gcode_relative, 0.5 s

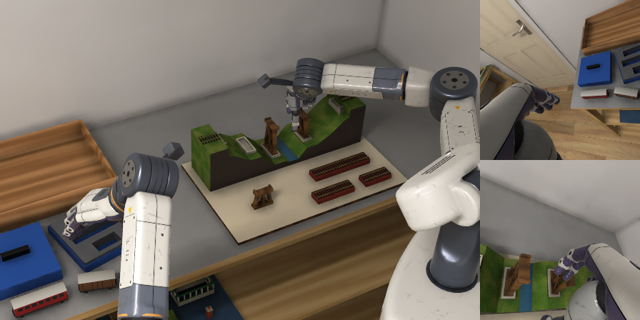R 577 -582 159, 1 0 -100, 48 -88 0, 57, tips 15 11 124, 24 83 125, 6 83 125, -10 41 66, -21 40 59. L 605 155 369, 0 0 -100, -100 0 0, 96, tips 15 12 123, 21 -106 124, 4 -106 125, -13 -107 122, -28 -104 102. Base. Camera -33 927 1373, 34 -69 -64, -88 -47 3

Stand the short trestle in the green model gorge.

T1 G91 G1 X-3.2 Y55.8 Z-5.2 A0.0 B-0.1 C-19.7 S57.5
T1 M100 (little) -0.4 -1.0 0.8
